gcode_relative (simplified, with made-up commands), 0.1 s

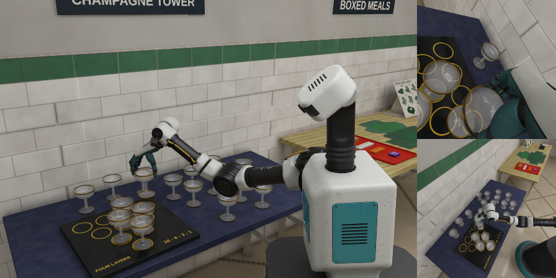R 641 -501 220, 0 0 -100, 99 -17 0, 78, tips 15 1 126, 21 93 126, 3 95 125, -13 92 122, -28 93 108. Base. Camera 267 783 825, 8 -94 -33, -100 -9 0

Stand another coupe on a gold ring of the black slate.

G91 G1 X1.9 Y3.1 Z-17.5 A-0.1 B-0.1 C-0.8 S63.4
